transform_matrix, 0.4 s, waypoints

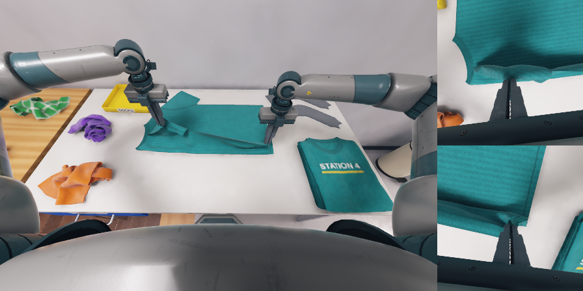R 500 -222 891, -14 0 -99, 0 -100 0, 3. L 543 246 968, -3 0 -100, 0 -100 0, 4. Base. Head 0 57. Camera 126 0 1437, 54 0 -84, 0 -100 0
right matrix: 0.991 -0.002 -0.137 0.500 -0.002 -1.000 0.000 -0.222 -0.137 0.000 -0.991 0.891; gripper: 0.003
left matrix: 1.000 -0.003 -0.030 0.543 -0.003 -1.000 0.000 0.246 -0.030 0.000 -1.000 0.968; gripper: 0.004
base: 0.000 0.000 0.000
head: 0.001 1.000

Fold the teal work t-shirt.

right matrix: 0.999 -0.003 -0.050 0.463 -0.003 -1.000 0.001 -0.222 -0.050 0.000 -0.999 0.894; gripper: 0.000
left matrix: 1.000 -0.003 0.000 0.477 -0.003 -1.000 0.001 0.246 0.000 -0.001 -1.000 0.984; gripper: 0.000
base: 0.000 0.000 0.001
head: -0.001 0.999
